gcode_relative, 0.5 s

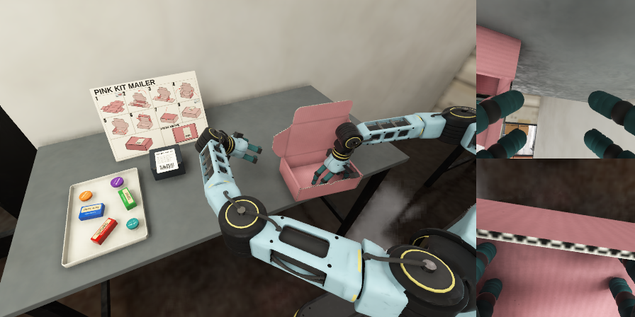R 464 -30 15, 0 0 -100, -2 100 0, 101, tips 19 -59 131, 19 59 131, -19 59 131, -19 -59 131. L 630 227 128, 24 -77 -60, 93 35 -8, 48, tips 19 32 116, 19 -32 116, -19 -32 116, -19 32 116. Base. Camera 72 515 701, 66 -27 -70, -38 -92 0

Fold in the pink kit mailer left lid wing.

T1 G91 G1 X0.1 Y-0.9 Z-0.1 A0.0 B0.0 C0.0 S101.3
T1 M100 (index) 0.0 1.0 -0.4
T2 G91 G1 X27.2 Y-52.8 Z1.6 A-3.8 B-5.0 C-4.4 S47.2
T2 M100 (thumb) 0.0 2.0 -0.5
T2 M100 (index) 0.0 -1.7 -0.7
T2 M100 (middle) 0.0 -2.8 -0.8
T2 M100 (ring) 0.0 1.8 -0.6
